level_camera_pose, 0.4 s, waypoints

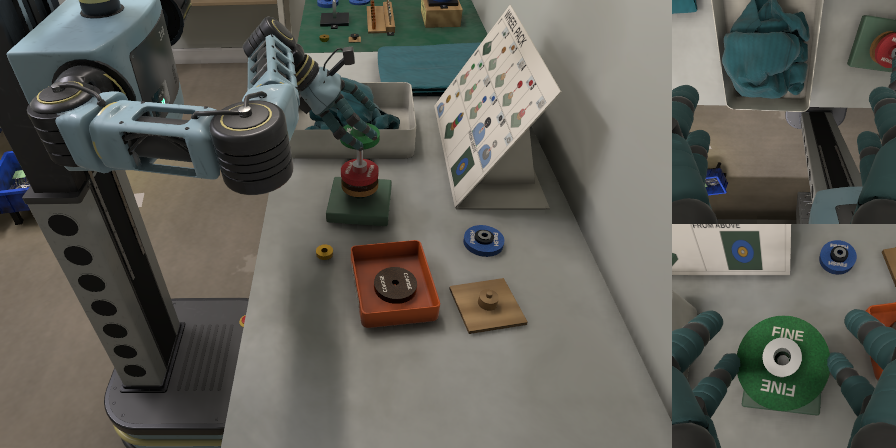R 34 519 860, 71 71 -1, -2 0 -100, 82, tips 19 -49 131, 19 49 131, -19 41 133, -19 -42 133. L 37 319 1109, 0 100 0, -1 0 -100, 112, tips 19 66 131, 19 -66 131, -19 -66 131, -19 66 131. Base. Camera 716, -2 66 75, 100 3 0
R508630465571571499498500400082t500500500i500500500m500500500r500500500 L509580527500600500499500400112t500500500i500500500m500500500r500500500 B500500500

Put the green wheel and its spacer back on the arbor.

R508632465m500489500r500512500
